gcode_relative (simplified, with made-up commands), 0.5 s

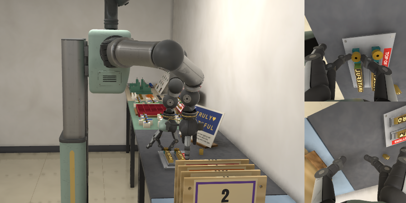R 363 -300 130, 2 5 -100, 26 96 5, 45, tips 0 -32 145, 23 103 129, 0 30 147, -23 101 131. L 325 34 46, -7 -1 -100, 98 -20 -7, 19, tips 0 21 144, 23 -77 145, 0 -15 146, -23 -87 141. Base. Camera 52 -1687 611, 11 98 -19, 99 -11 2

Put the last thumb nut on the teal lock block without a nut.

T1 G91 G1 X0.0 Y0.0 Z0.0 A0.0 B0.0 C0.0 S45.0
T2 G91 G1 X0.9 Y0.2 Z0.9 A0.0 B-0.4 C-34.7 S3.6
